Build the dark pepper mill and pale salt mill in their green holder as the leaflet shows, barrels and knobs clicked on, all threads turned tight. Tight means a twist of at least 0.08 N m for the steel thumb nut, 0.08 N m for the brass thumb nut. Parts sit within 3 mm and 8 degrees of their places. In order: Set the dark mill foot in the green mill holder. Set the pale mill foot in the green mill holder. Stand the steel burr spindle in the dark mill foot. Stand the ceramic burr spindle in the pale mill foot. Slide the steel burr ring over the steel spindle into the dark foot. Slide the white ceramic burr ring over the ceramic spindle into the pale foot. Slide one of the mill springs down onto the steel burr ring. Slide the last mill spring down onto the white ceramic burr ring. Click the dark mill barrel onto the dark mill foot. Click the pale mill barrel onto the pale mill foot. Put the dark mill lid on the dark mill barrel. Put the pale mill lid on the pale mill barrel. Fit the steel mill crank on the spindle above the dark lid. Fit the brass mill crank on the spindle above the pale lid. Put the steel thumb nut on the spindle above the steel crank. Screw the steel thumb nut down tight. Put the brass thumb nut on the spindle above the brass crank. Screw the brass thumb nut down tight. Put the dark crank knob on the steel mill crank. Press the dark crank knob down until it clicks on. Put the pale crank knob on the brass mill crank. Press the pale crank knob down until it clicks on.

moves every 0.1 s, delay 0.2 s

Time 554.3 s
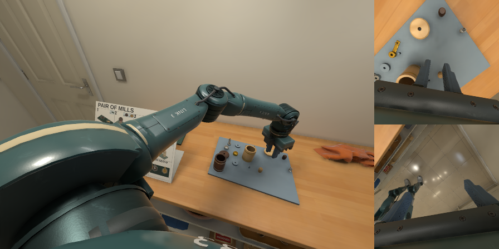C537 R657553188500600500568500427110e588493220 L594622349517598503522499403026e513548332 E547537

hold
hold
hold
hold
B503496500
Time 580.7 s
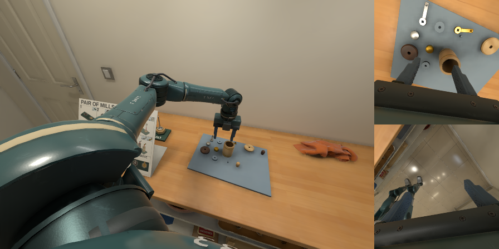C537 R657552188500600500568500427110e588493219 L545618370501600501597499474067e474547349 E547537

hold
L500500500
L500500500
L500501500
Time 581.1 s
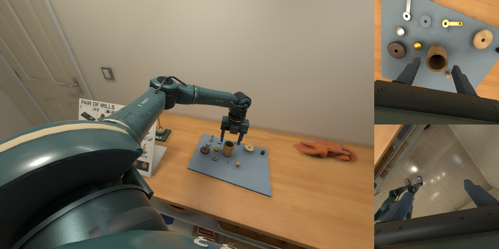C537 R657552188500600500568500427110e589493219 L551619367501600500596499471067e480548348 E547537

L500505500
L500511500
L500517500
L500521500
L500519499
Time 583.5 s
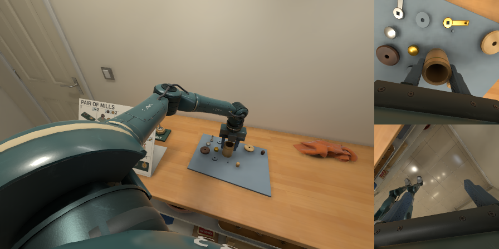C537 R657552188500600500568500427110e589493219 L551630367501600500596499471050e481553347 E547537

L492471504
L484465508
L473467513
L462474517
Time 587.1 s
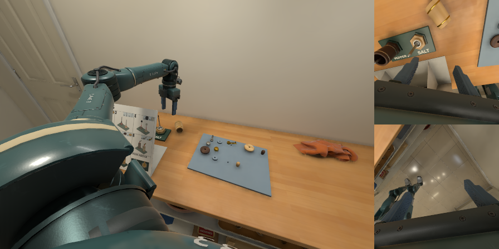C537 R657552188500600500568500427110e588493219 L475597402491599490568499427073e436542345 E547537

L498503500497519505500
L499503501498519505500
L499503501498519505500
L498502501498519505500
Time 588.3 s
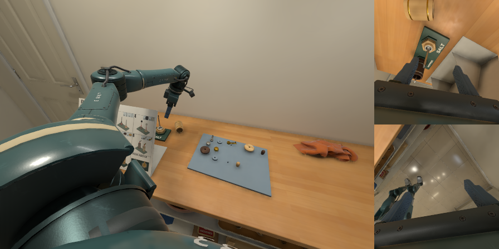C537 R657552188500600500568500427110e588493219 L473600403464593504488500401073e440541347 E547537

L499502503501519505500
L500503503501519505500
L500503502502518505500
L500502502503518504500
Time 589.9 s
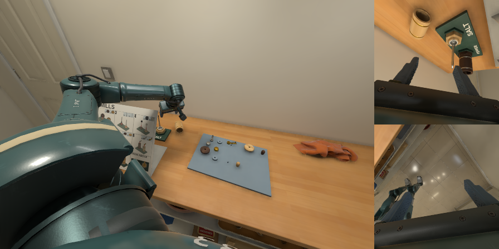C537 R657552188500600500568500427110e588493219 L474603407475579555409501458073e424545340 E547537

hold
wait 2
B500497497
B501491491
B501483483
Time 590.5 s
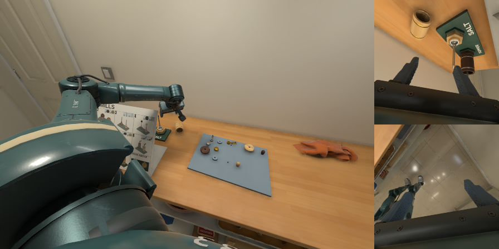C537 R657552188500600500568500427110e588493219 L474604407476579556408500460073e423545339 E547537

B501477477
B501472472
B502469469
B502466466
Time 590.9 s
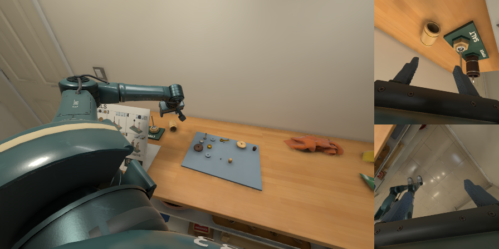C537 R657552188500600500568500427110e588493219 L474604407476579556408500460073e423545339 E547537

L500500500 B501465465
B501465465
B501467467
B502470470
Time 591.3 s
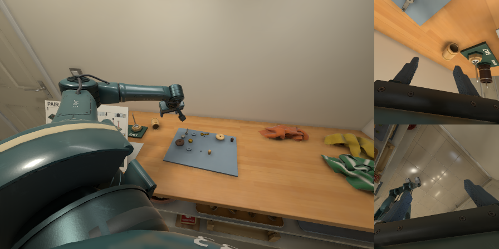C537 R656552188500600500568500427110e588493219 L474604407476579556408500460073e423545339 E547537

B501475474
B501480479
B501486486
B501493493
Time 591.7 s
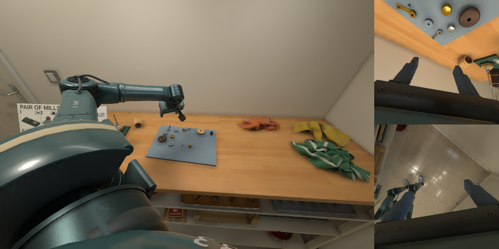C537 R656552188500600500568500427110e588493219 L474604407476579556409500460073e423545339 E547537

hold
hold
hold
hold
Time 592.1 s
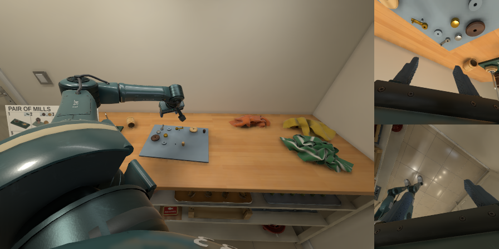C537 R657552188500600500568500427110e588493219 L474604407476579556409500460073e423545339 E547537

hold
hold
hold
L492502503
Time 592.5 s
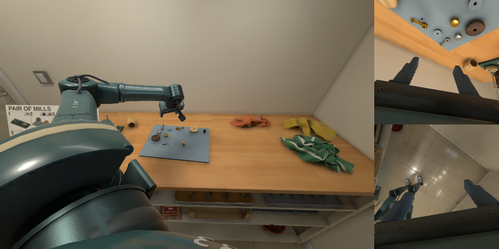C537 R657552188500600500568500427110e588493219 L474604407476579556408500460073e423545339 E547537

L484504506
L471508510
L461511514
L453514517
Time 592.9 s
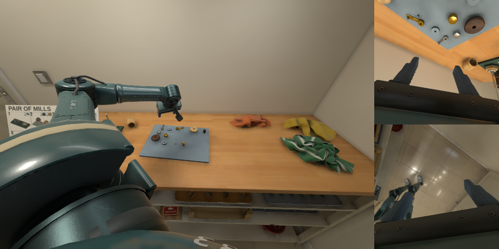C537 R657552188500600500568500427110e588493219 L469605408476579556408501460073e421545338 E547537

L451514518
L450514518
L450514518
L450514518
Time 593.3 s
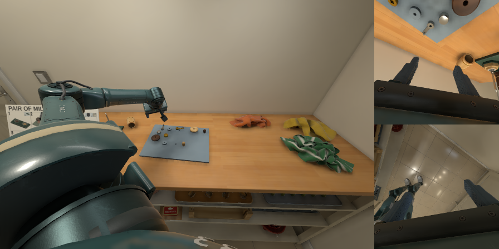C537 R657552188500600500568500427110e588493219 L450611416476579556408501460073e414547333 E547537

L450514518501500501500
L450514517
L450514517
L452514517
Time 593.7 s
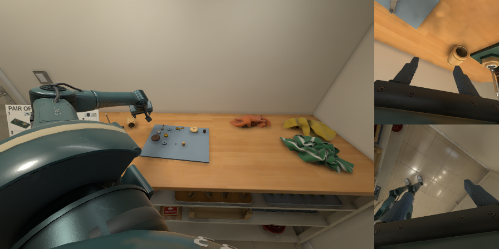C537 R657552188500600500568500427110e588493219 L428617424475579556409500460073e410547330 E547537

L457513516
L467509512
L478505508
L490503503
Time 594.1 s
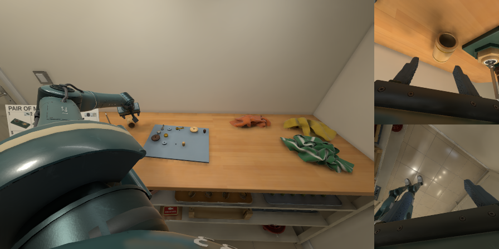C537 R657552188500600500568500427110e589493219 L409623431475579556409501460073e412548331 E547537

L497501501
hold
hold
L502506502
L504511503
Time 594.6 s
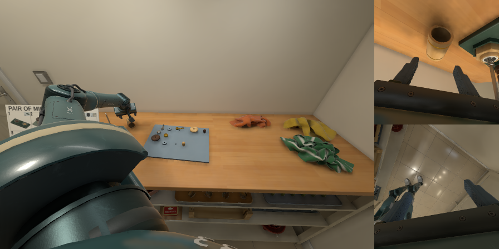C537 R657552188500600500568500427110e588493219 L405624432476579557409501460073e414548333 E547537

L503515502
L500516500
L500518500
L500519500
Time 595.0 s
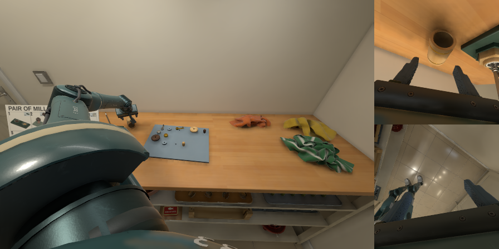C537 R657552188500600500568500427110e588493219 L406628433475579557409500460073e417550335 E547537

L500519500
L500516500
L500510500
L500504500
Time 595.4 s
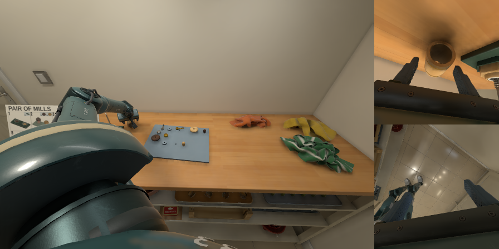C537 R657552188500600500568500427110e588493219 L406635433475579557409501460073e421553338 E547537

hold
hold
L500501500499500500469
hold
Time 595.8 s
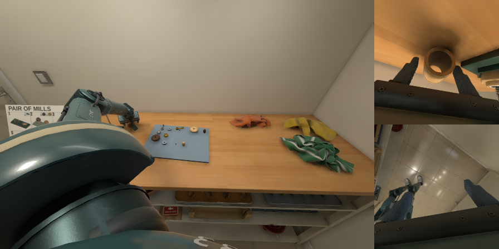C537 R657552188500600500568500427110e588493219 L406638433475579557409501459073e423554339 E547537

hold
hold
hold
hold
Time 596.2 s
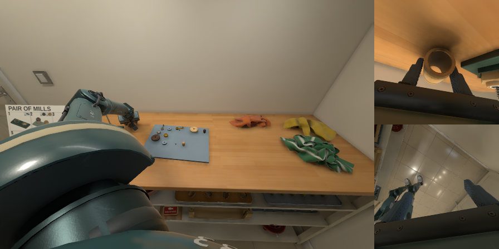C537 R657552188500600500568500427110e588493219 L406638433475579556409500460050e424554339 E547537

hold
L500500500500500500490
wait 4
L500491500
L501481499500500499500
L507473497497497498500
L514471493493494496500
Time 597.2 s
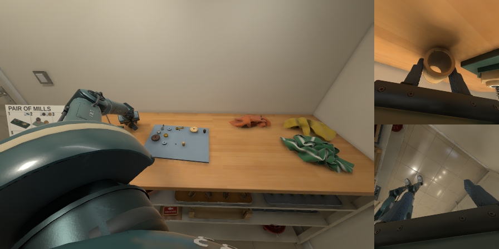C537 R657552188500600500568500427110e588493219 L406637433475579556409500460049e423554339 E547537

L521479490489491494500
L525490488487490493500
L529496488486489492500
L528497487486488491500
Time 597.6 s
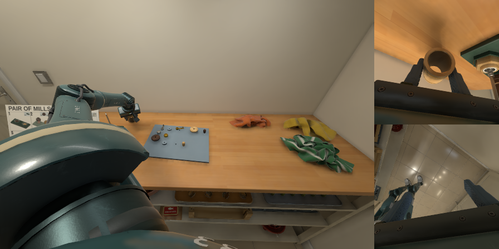C537 R657552188500600500568500427110e588493220 L411626430476585546412501452049e418549336 E547537

L528497487487488490500
L528497487487488490500
L529496488488489490500
L529496488488489489500
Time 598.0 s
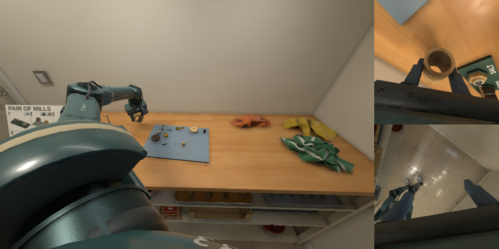C537 R657552188500600500568500427110e588493219 L423625425482595525421501439049e425549340 E547537

L529495488489488489500
L530495487489488488500
L530495488490489487500
L530495489490489487500
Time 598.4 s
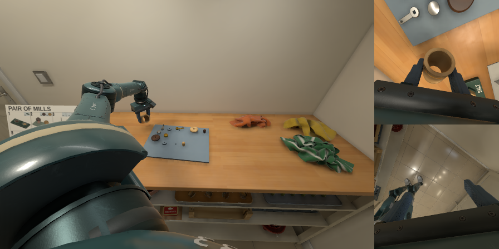C537 R657552188500600500568500427110e588493219 L437623419497600503434501425049e434550344 E547537

L530495489491488487500
L531494489491488487500
L530493489492489486500
L531494489493489485500
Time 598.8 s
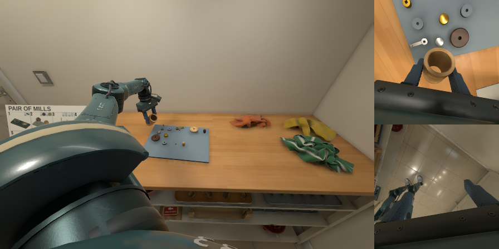C537 R657552188500600500568500427110e588493219 L449621414515598491446501416049e437552346 E547537

L530494490494488485500
L530493490494488485500
L531493490494489484500
L531493491495489484500
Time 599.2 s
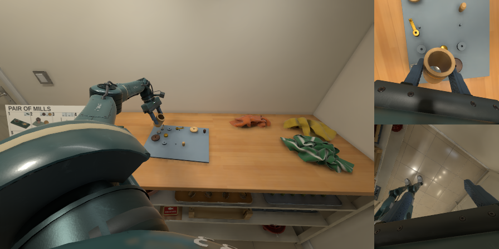C537 R657552188500600500568500427110e588493219 L462618410537592485461501408049e435552345 E547537

L531492492496488484500
L530492492497488484500
L530496492497489484500
L529504492498489484500
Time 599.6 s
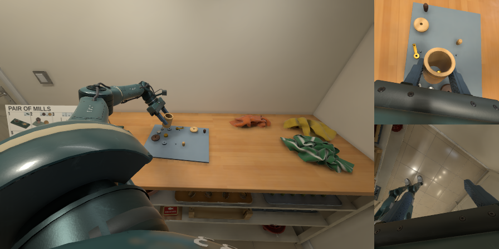C537 R657552188500600500568500427110e588493219 L475615406559579487477500403049e428552342 E547537

L524521494499491487500
L516535495500493491500e506510503
L508535497500496495500
L503525500
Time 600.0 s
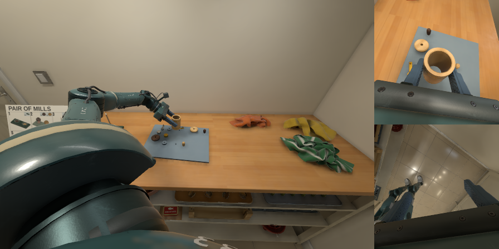C537 R657552188500600500568500427110e588493219 L487619403578563495494500400049e425555340 E547537

L500513500
L500504500
hold
hold
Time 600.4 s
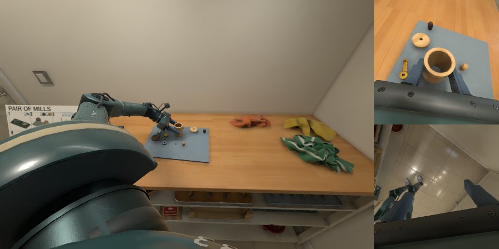C537 R657552188500600500568500427110e588493219 L489628402580560497497500400049e428558341 E547537

L500501500
L500503500
L500505500
L500505500500500499500
L500505500
